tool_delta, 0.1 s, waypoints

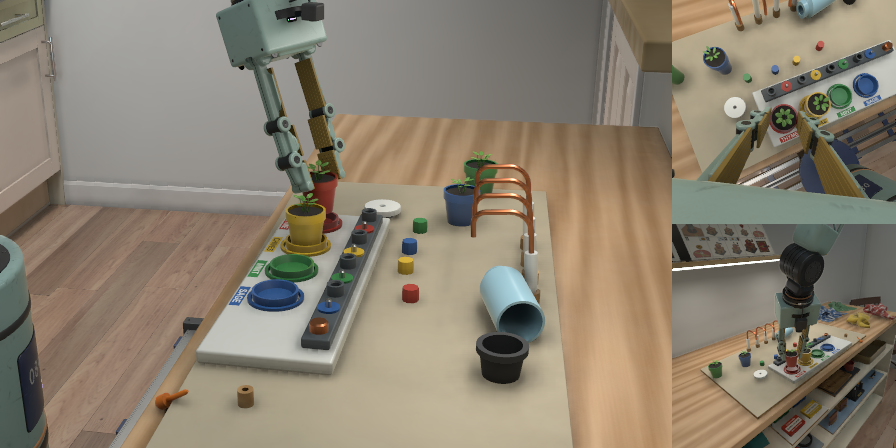R -32 441 1308, 28 93 -24, -66 0 -75, 51. Base. Camera 1412, 0 37 93, 100 1 0

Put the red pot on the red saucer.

R495501510500500500494 B500500500
